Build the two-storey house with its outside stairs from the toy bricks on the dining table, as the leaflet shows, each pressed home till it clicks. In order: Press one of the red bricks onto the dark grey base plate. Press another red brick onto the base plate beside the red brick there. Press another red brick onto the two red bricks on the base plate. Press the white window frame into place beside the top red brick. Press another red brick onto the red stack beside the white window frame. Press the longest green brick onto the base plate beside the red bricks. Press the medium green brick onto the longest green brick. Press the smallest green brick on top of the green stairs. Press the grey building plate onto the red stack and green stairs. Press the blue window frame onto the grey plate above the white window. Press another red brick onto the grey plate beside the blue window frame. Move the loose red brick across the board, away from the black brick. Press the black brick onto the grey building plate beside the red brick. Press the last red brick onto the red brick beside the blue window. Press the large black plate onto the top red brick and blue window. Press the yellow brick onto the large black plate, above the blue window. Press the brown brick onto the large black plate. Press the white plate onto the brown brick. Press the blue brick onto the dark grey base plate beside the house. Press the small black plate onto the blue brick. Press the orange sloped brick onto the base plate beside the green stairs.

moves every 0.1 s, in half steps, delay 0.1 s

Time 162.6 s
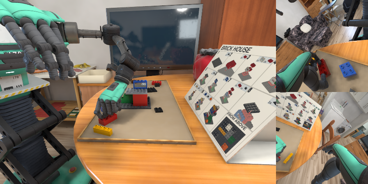C520 R454509319500600500592500460096t515488623i521606624m504607626r487607622l472604602e373484270 L470564365498600497560503580019t517477606i517429607m506457567r490460559l479460554e461488456

L510416509500510500500t500498499i500503499m500499498r500499499l500499498e497466512
L522410520500520500500m500499500l501500500e499466506
L540430537500534500500i500503499m500499502r500499501e501478496
L555456551500546500500t500497499e504494483
L564476557501554502500i501504499e506502468
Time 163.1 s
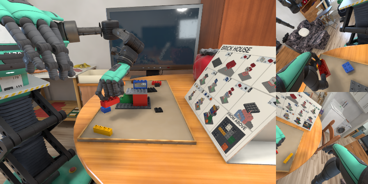C520 R454509318500600500592500460096t515488623i521606624m504607626r487607622l472604602e373484270 L475546369499600497570503571019t517477606i517429608m506456565r490458558l479459553e461481458

L563486559501556502500t501496499i501505499m500500499r499500499e509504457
L563492559501558502500m500500498r499499498l500499499e509506449
L563492559500558500500t501495499i501506498e509504447
L562492557500556500500m500500498l500499499e506502444
L559494554502552500500t500494498l500500499
